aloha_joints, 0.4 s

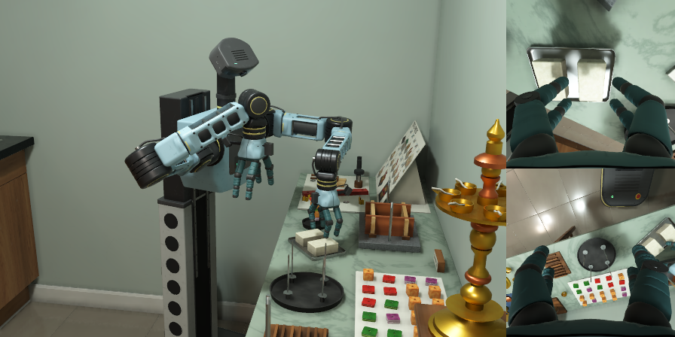R joints 134 84 -97 125 -64 116 137, 319 -329 294, 0 0 -100, 0 100 0, 112, tips 19 -66 131, 19 66 131, -19 66 131, -19 -66 131. L joints 88 13 -93 95 -92 87 44, 413 -27 81, -1 0 -100, 79 -62 -1, 59, tips 19 38 131, 19 -38 131, -19 -38 131, -19 38 131. Torso joints 645. Base. Camera 969 -1607 776, -43 85 -29, 89 45 0
[1.531, 0.231, -1.623, 1.664, -1.610, 1.512, 0.772, 0.53, 0.019, 0.038, 0.131, 0.019, -0.038, 0.131, -0.019, -0.038, 0.131, -0.019, 0.038, 0.131, 2.332, 1.458, -1.701, 2.174, -1.114, 2.024, 2.389, 1.00, 0.019, -0.066, 0.131, 0.019, 0.066, 0.131, -0.019, 0.066, 0.131, -0.019, -0.066, 0.131, 0.645, 0.000, 0.000, 0.000]

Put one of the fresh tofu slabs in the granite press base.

[1.479, 0.220, -1.669, 1.634, -1.662, 1.459, 0.751, 0.54, 0.019, 0.038, 0.131, 0.019, -0.038, 0.131, -0.019, -0.039, 0.131, -0.019, 0.038, 0.131, 2.332, 1.458, -1.701, 2.174, -1.114, 2.024, 2.389, 1.00, 0.019, -0.066, 0.131, 0.019, 0.066, 0.131, -0.019, 0.066, 0.131, -0.019, -0.066, 0.131, 0.645, 0.000, 0.000, 0.000]
